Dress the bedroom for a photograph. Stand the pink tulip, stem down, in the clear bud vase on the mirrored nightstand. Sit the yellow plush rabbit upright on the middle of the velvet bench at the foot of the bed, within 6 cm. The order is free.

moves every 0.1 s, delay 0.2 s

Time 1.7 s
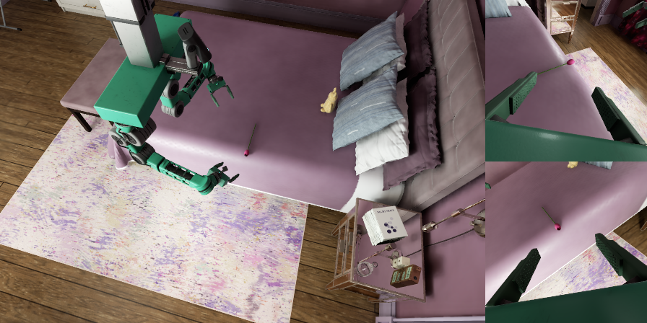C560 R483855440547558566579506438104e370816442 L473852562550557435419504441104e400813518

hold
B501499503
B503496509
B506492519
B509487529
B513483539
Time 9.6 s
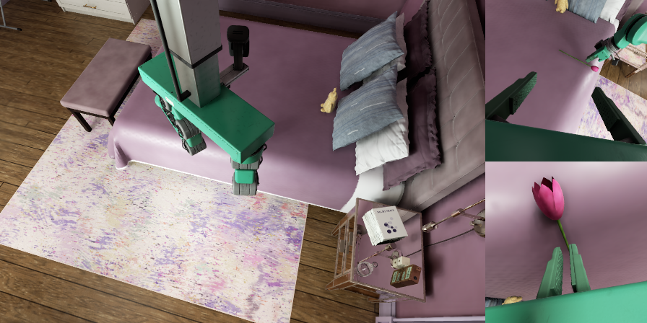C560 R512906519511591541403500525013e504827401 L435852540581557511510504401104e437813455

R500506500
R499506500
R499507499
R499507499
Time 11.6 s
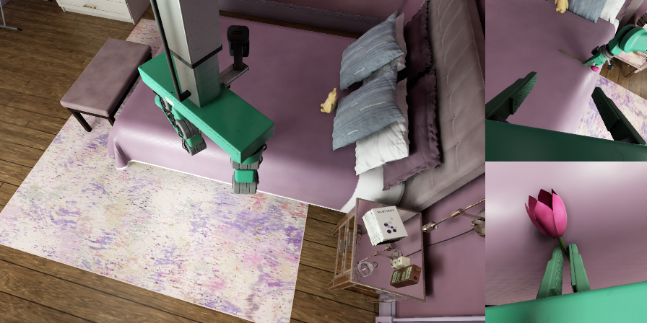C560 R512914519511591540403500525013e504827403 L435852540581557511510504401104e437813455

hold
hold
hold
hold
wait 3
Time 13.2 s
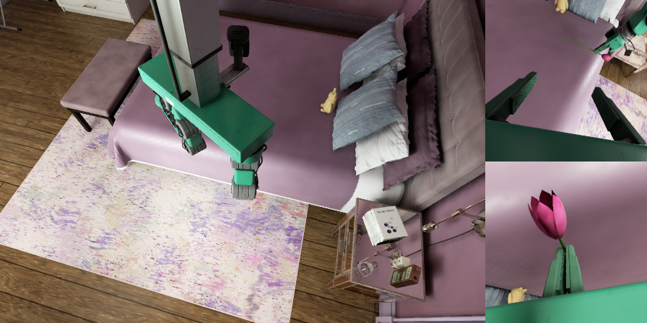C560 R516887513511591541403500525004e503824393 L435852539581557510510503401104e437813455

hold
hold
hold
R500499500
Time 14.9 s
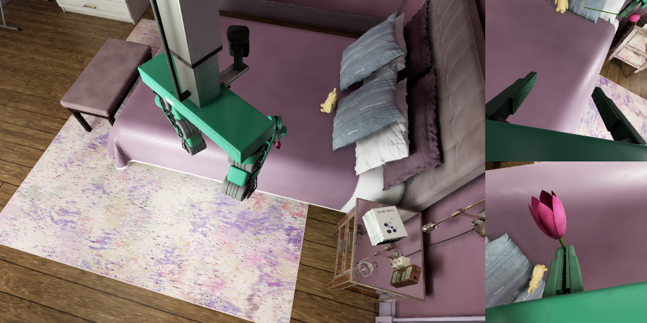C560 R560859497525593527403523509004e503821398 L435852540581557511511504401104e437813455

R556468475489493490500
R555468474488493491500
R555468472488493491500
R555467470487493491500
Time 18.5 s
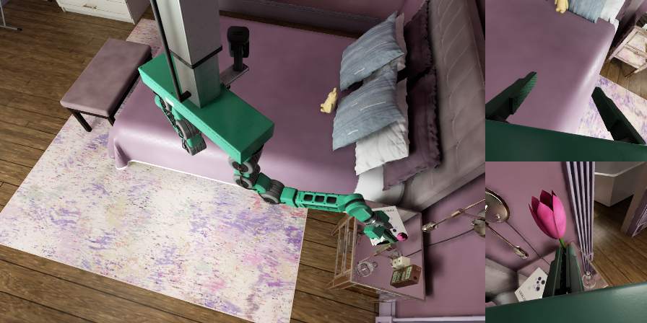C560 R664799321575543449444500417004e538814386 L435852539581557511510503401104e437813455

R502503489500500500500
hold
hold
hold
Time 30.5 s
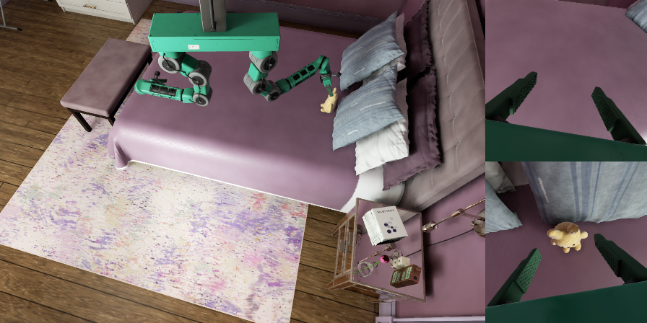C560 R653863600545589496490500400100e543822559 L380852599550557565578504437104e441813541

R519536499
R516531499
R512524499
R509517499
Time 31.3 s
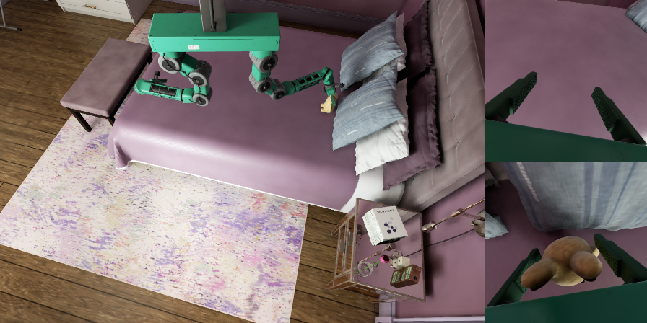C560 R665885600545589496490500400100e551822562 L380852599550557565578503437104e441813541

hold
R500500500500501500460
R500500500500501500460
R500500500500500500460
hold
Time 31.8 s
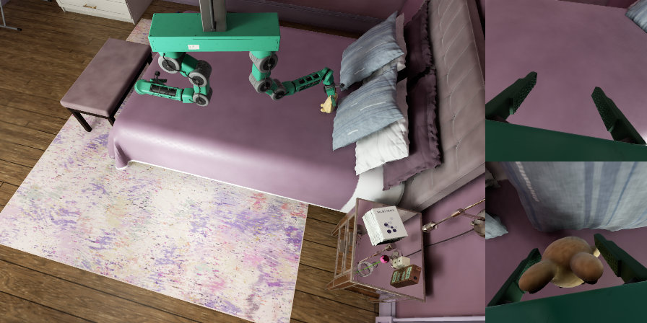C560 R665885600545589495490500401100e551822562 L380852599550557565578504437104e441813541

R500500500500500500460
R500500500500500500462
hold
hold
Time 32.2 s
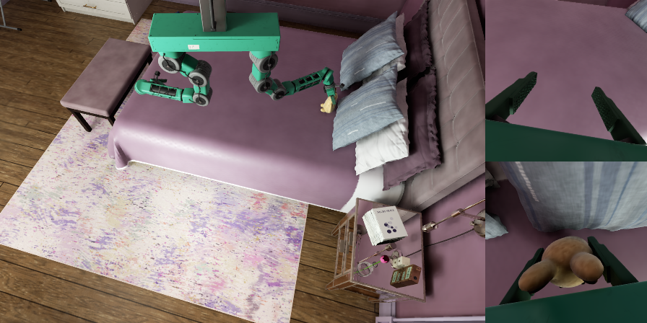C560 R665885600545589495490500401071e551822562 L380852599550557565578504437104e441813541

hold
hold
hold
hold
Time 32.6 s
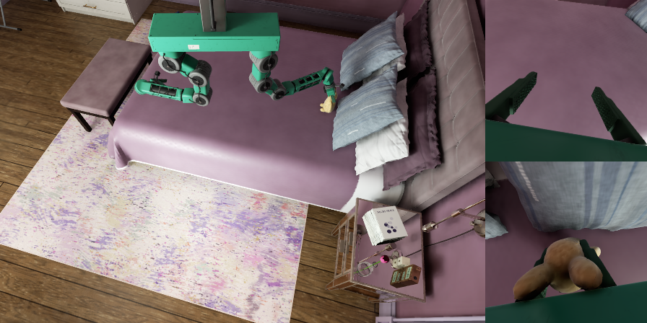C560 R665885600545589495490500400048e551822562 L380852599550557565578504437104e441813541

R499493500
R497482500
R494466500
R490453499
R486446497
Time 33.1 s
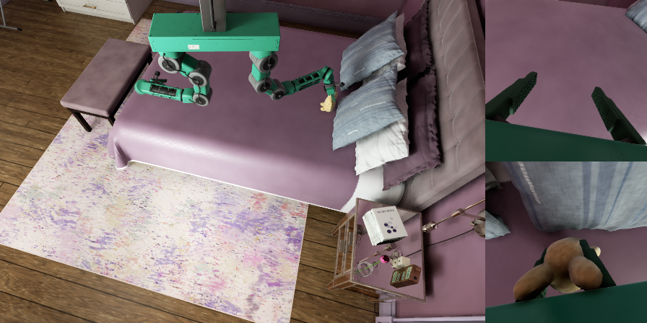C560 R663879600546589495490500400048e550822561 L380852599550557565578504437104e441813541

R483446494
R483453492
R485464492
R490478494
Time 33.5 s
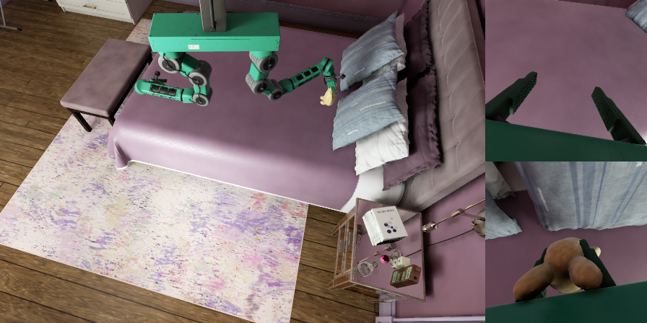C560 R658862598546589496490500400048e546821560 L380852599550557565578504437104e441813541

R495490497
hold
hold
hold
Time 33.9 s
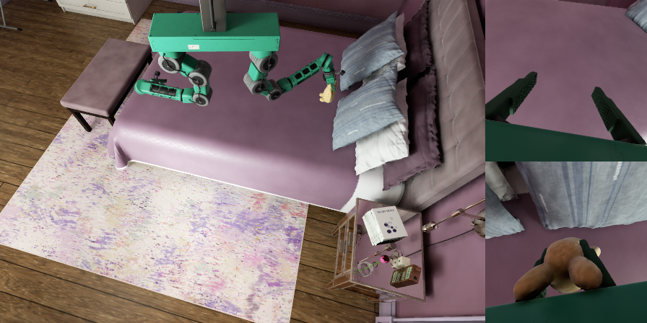C560 R655854596546589496490500400048e544820558 L380852599550557565578504437104e441813541

B501500501
B504502505
B508505512
B512508519
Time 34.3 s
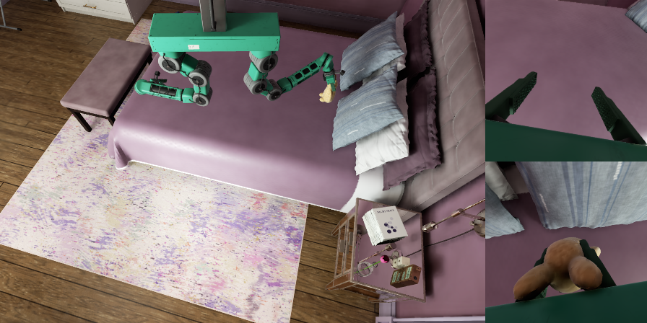C560 R655854597545589495490500400048e544820559 L380852599550557565578503437104e441813541

B517511525
B522513531
B526516537
B529518543
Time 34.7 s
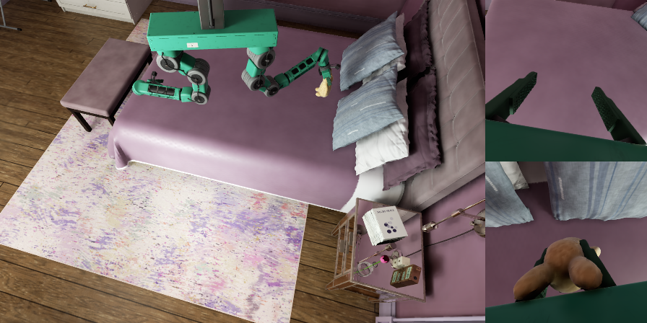C560 R648854613546589498496500400048e540820567 L373852599546557568581503442104e439813544

B533521548
B537523553
B540526558
B543528564
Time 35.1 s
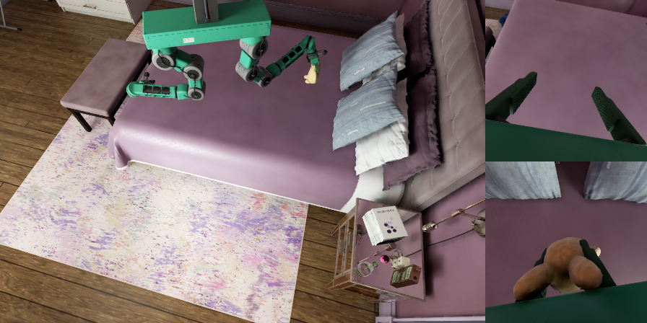C560 R630854648546589504509500400048e530820587 L359852599537557573588503453104e431813552

B546531569
B548533573
B550534575
B553536579
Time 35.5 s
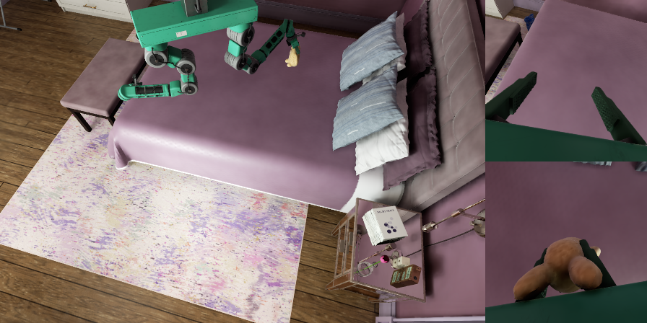C560 R596854694544589512527500404048e509820614 L339852596523557579595504470104e419813563

B555537582
B556538584
B557539586
B559541588
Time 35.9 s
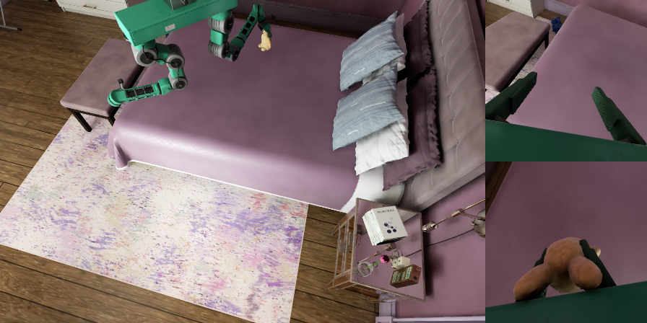C560 R542854741540589522549500413048e477820643 L315852586504557582600504493104e401813572

B560541590
B560541590
B559541589
B559541589
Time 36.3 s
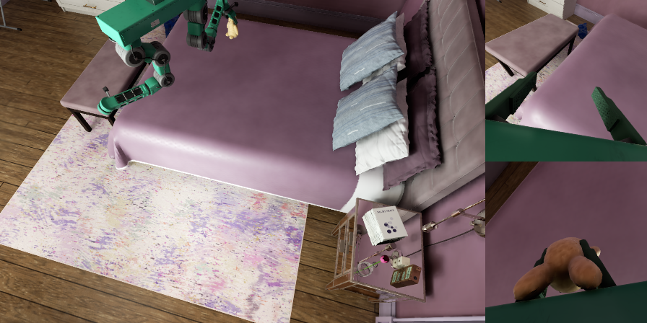C560 R463854780532589532571500430048e423820669 L288852567480557580598504522104e373813578

B558541588
B557540586
B557539585
B556537583
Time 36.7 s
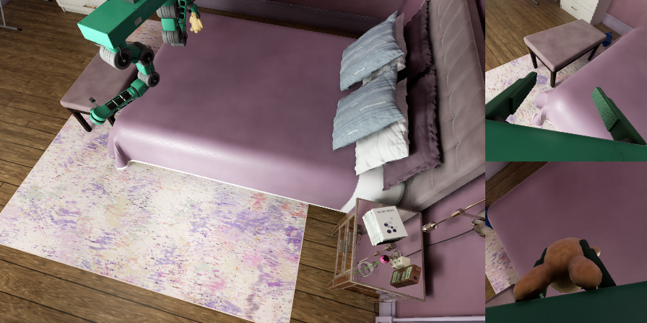C560 R396854793524589539585500448048e387820676 L273852547463557573590504543104e355813577

B554536580
B552535578
B549534574
B547532571
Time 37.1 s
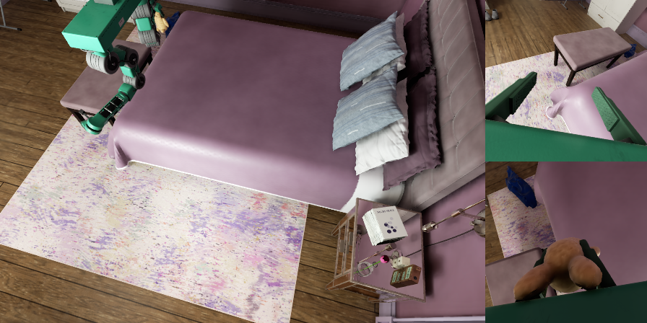C560 R323854791514589543595500469048e342820675 L262852523447557563578504563104e334813571

B544529565
B541527561
B538525556
B535522552
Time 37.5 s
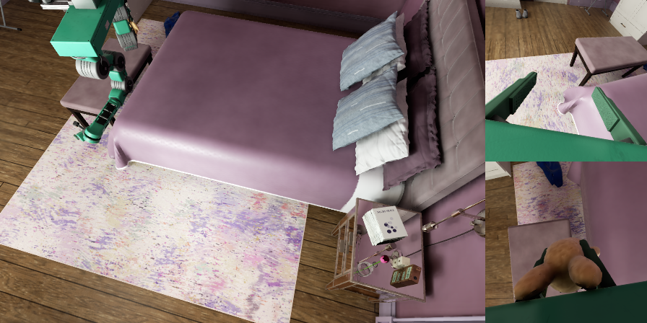C560 R264854775505589545599500489048e304820665 L257852500435557551564504577104e318813562

B531519546
B527517540
B524515534
B520512528
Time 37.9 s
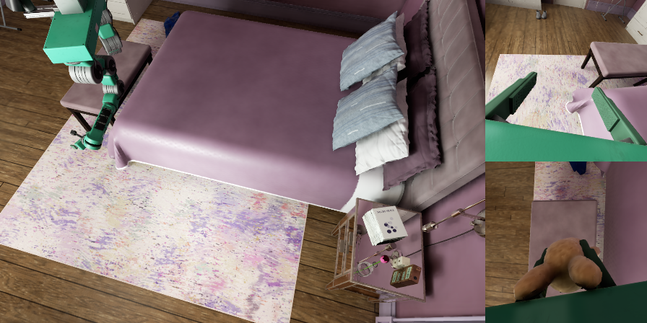C560 R223854757499589546600500503048e278820654 L257852484429557541552504585104e308813554

B515509522
B510506515
B506503508
hold
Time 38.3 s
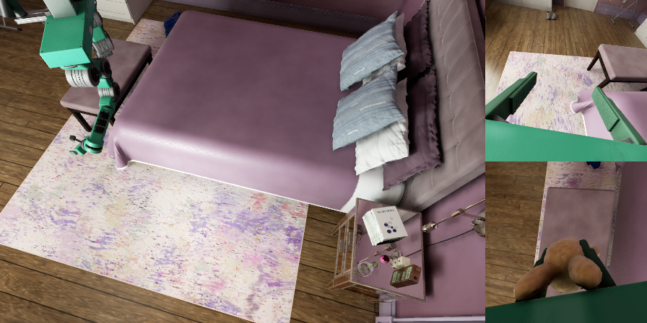C560 R203854745495589545599500511048e264820645 L257852475426557535545504589104e302813548

hold
hold
hold
hold
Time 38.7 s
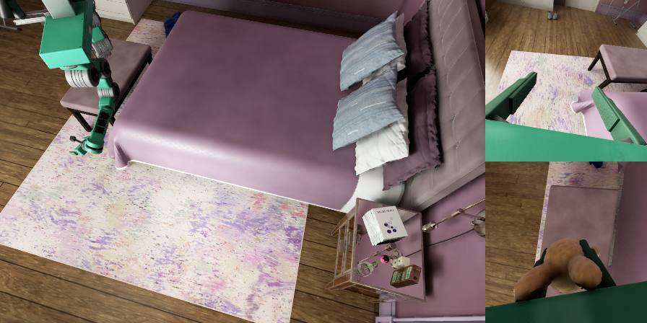C560 R201854744495589545599500512048e262820644 L258852475426557535545503589104e301813547

hold
hold
hold
R498510491500499500500
R496523483500498500500
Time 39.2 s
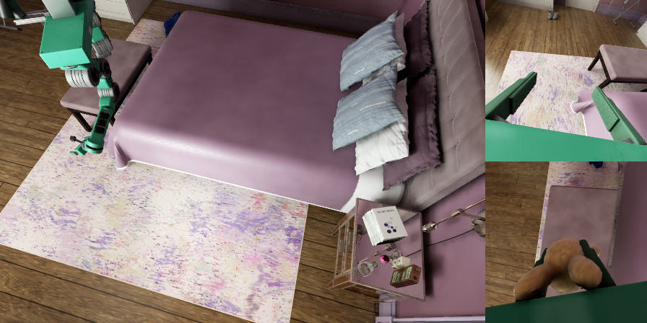C560 R201854744495589545599500512048e262820644 L258852475426557535545504589104e301813547

R495541478500497500500
R495551482500496500500
R496560487500495500500
R496562491500494500500
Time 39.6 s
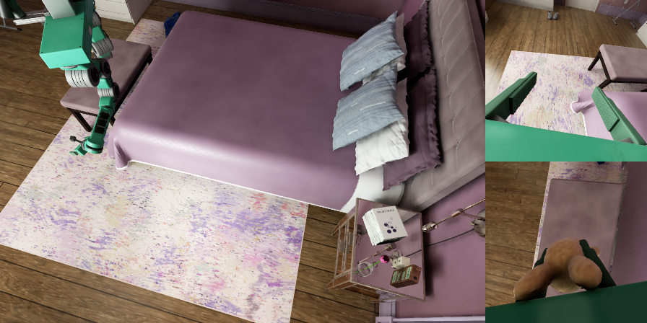C560 R199867737493589545599500515048e265823639 L258852474426557535544504589104e301813547

R498563494500494500500
R498563495500494500500
R499562497500495501500
R499561498
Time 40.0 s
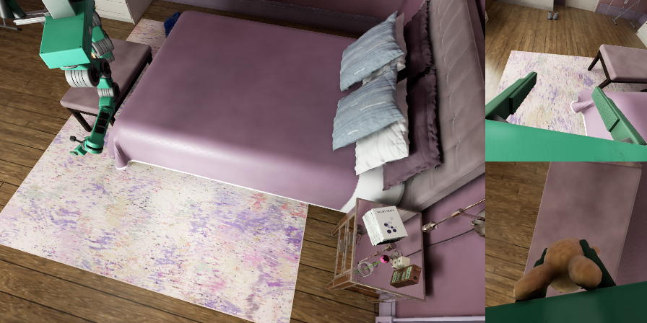C560 R198890735490589544597499523048e267826636 L258852474426557535545504589104e301813547

R500553500
R500544500501499500500
R500531501
R500522500
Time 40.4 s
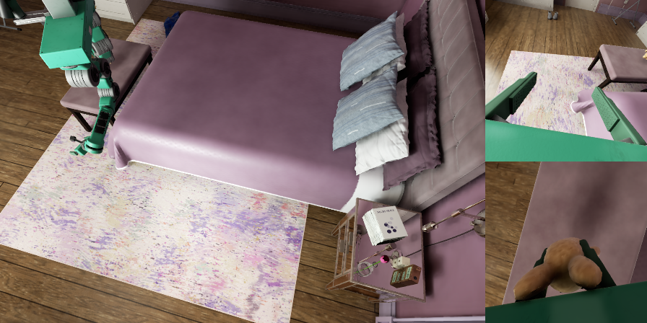C560 R198911734488589544597500525048e265827639 L258852474426557535545504589104e301813547

R500514500
R500512500
hold
R500503500
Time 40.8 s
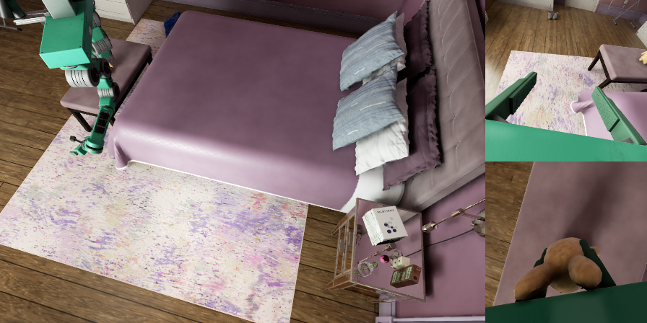C560 R198918734488589544597500526048e264828640 L258852475426557535545503589104e301813547

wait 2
R500501499500500500540
R500501500500500500540
R500501500500500500540
R500500500500500500540
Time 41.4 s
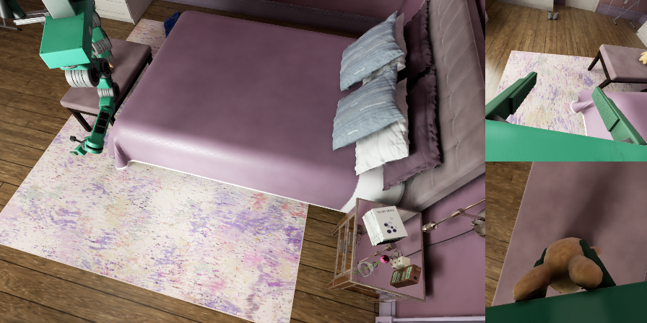C560 R198919734488589544597500526048e264828640 L258852475426557535545504589104e301813547

R500500500500500500537
hold
hold
hold
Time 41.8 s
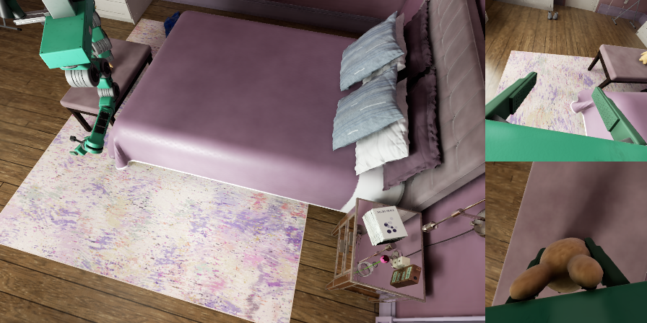C560 R198919734488589544597500526069e264828640 L258852475426557535545503589104e301813547

R500500500
R500500500
R501494497
R502482491
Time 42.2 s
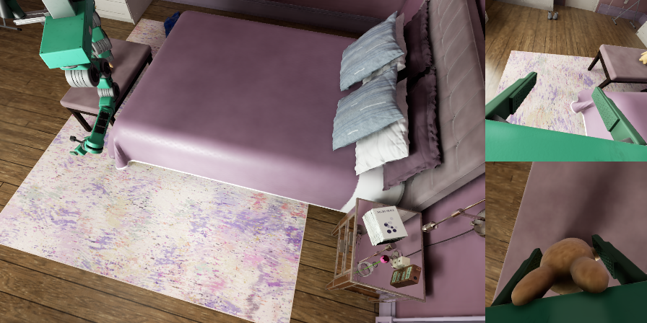C560 R198919734488589544597500526092e264828640 L258852475426557535545503589104e301813547

R504466484
R506453478
R506446476
R506444477
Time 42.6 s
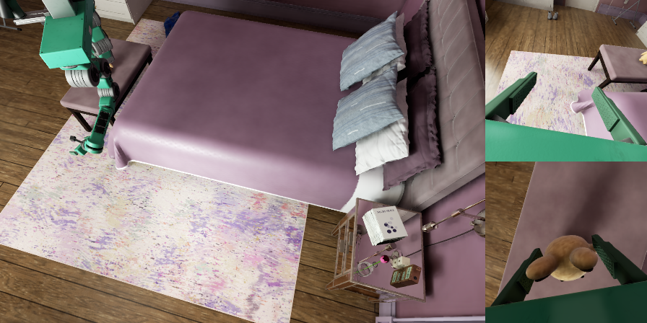C560 R199913731488589545597500526092e267828636 L258852475426557535544503589104e301813547

R504449482
R503460487
R502474493
R501487497
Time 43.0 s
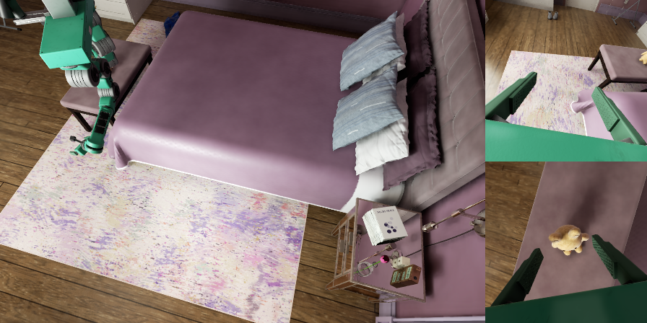C560 R201893723488589545597500526092e275826628 L258852475426557535544504589104e301813547

hold
hold
hold
hold
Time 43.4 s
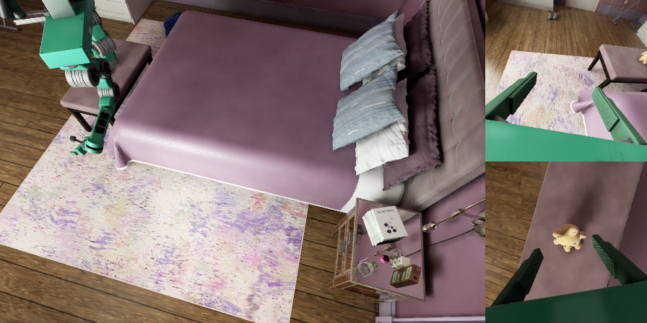C560 R202886721488589545597500526092e276825626 L258852475426557535544504589104e301813547

hold
hold
hold
hold
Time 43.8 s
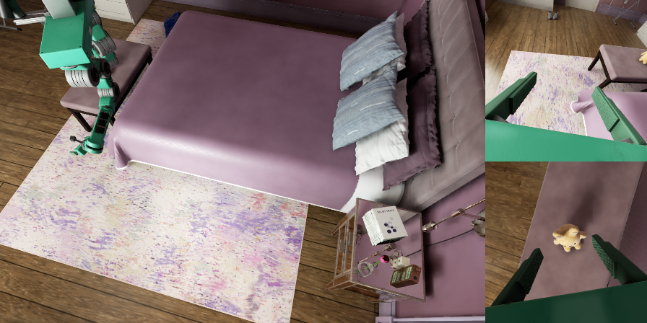C560 R201886721488589544597500526092e276825626 L258852475426557535545503589104e301813547

hold
hold
hold
hold
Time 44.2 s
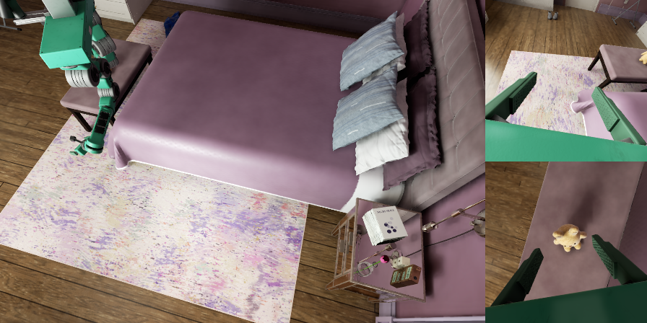C560 R201886721488589544597500526092e276825626 L258852475426557535545504589104e301813547

done
